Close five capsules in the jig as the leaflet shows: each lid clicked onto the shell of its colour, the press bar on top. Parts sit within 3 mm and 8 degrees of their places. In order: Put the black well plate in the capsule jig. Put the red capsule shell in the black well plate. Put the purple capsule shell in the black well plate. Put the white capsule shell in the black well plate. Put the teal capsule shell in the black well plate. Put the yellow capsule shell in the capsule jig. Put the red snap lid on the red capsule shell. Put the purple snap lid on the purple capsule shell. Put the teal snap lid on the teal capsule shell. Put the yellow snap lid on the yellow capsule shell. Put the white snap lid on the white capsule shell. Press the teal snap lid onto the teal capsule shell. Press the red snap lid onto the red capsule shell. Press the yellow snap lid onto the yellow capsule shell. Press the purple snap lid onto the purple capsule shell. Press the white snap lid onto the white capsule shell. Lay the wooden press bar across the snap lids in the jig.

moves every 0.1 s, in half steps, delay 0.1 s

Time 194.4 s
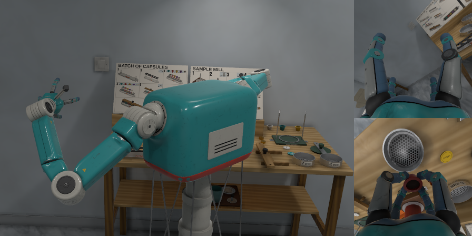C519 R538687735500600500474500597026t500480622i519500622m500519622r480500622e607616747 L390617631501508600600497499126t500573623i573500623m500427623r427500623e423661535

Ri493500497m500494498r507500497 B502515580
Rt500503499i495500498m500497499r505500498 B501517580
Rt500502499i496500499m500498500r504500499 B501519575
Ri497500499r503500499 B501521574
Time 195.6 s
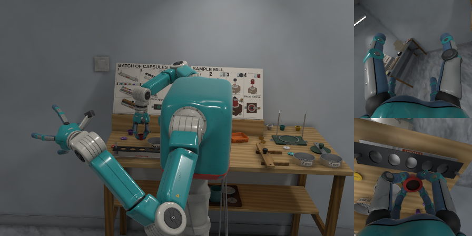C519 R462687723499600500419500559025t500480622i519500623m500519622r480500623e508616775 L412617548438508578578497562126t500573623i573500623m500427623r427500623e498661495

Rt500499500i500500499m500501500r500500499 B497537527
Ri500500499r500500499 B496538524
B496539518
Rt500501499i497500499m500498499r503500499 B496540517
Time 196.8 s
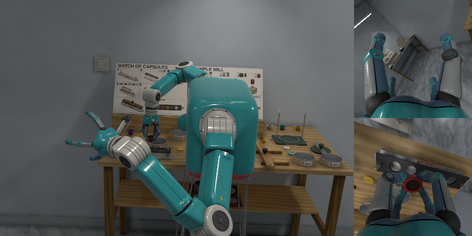C519 R478687717499600500415500553024t500481622i518500622m500518622r481500622e520615773 L441617540432507573573497568126t500573623i573500623m500427623r427500623e530661492

Rt500501500i497500499m500498500r503500499 B466533524
Ri498500499m500499500r502500499 B480533524
Rt500501500
Rt500501500i498500500m500499500r502500500
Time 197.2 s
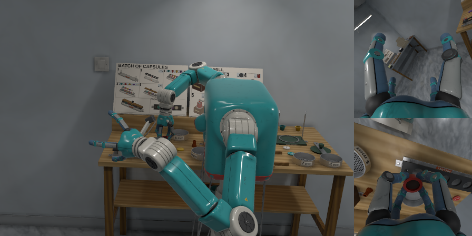C519 R493687716499600500415499553025t500480622i519500622m500519622r480500622e534615772 L456616539432507573573497568126t500573623i573500623m500427623r427500623e544661492

Rt500500499i499500500m500501500r501500500
R504498501500502500500t500499500
Ri500500499r501500500
Ri499500499
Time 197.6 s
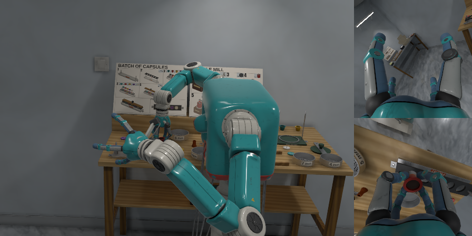C519 R489687714499600500413500550027t500479622i519500623m500520623r480500623e528616771 L459617535429508570570497571126t500573623i573500623m500427623r427500623e550661491

R500498500t500502500i497500499m500497499r504500499
Rt500503499i495500499m500496499r505500498
Rt500503499
Ri496500499r504500498 B500500500
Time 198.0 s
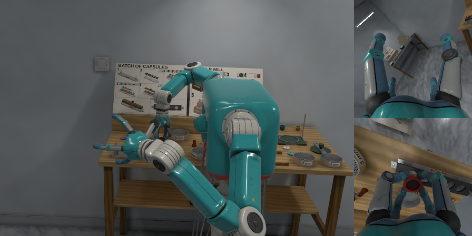C519 R489687714500600500413500550026t500480623i519500622m500519622r481500623e528616771 L459617535429508570570497571126t500573623i573500623m500427623r427500623e550661491

R493498502500510500500t500501500i498500499m500499500r502500499
R482500502500524500500r501500499
R475502504500532500500t500500501i499500500m500501500r501500500
R473502503500536500500r501500500
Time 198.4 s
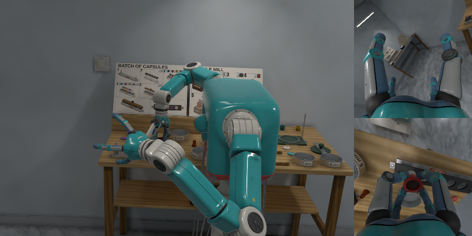C519 R487688714499600500418500557026t500480623i519500623m500519623r480500623e527616771 L459617535429508570570497571126t500573623i573500623m500427623r427500623e551661491

R476500502500538500500r501500500
R478500503500538500500t500500499i500500499
R478502503500536500500r500500499
R476502502500536500500
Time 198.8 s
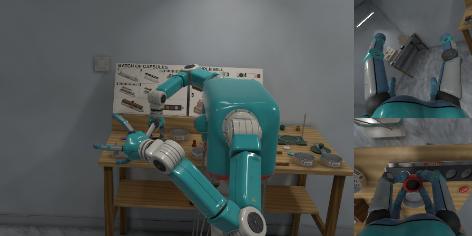C519 R481688715499600500438500578027t500479623i519500623m500520623r480500623e525619770 L459617535429508570570497571126t500573623i573500623m500427623r427500623e551661491

R475500504500538500500m500501500
R478500503500538500500t500501500i498500500m500499500r502500500
R480500503500536500500t500504499i494500498m500494498r507500498
R480500503500536500500t500505498i491500497m500492497r509500497
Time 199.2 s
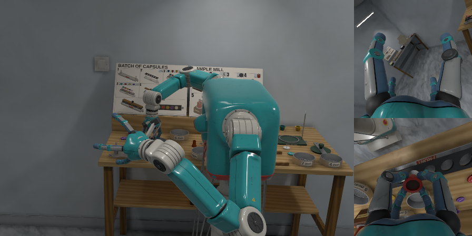C519 R476689715500600500462500593027t500479623i520500622m500520623r480500622e522621768 L459617535429508570570497571126t500573623i573500623m500427623r427500623e551661491

R478500503500538500500i493500498m500494498r507500498
R478502503500538500500t500502499i496500499m500497499r504500499
R480502503500536500500t500501500i498500499m500499500r502500499
R480500503500536500500t500500501i498500499m500500499
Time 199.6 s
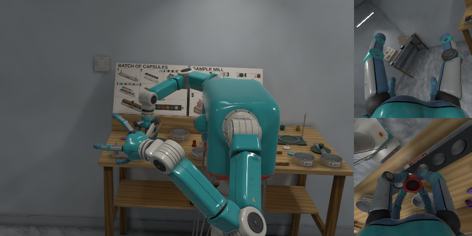C519 R471690716500600500491500600024t500481622i518500622m500518622r481500623e520623767 L459617535429508570570497571126t500573623i573500623m500427623r427500623e551661491

R478500503500536500500i499500500m500501500r501500500
R478500503500538500500i499500500
R478500503500538500500t500500499r501500500e487500493
R478500503500536500500i499500500r500500499
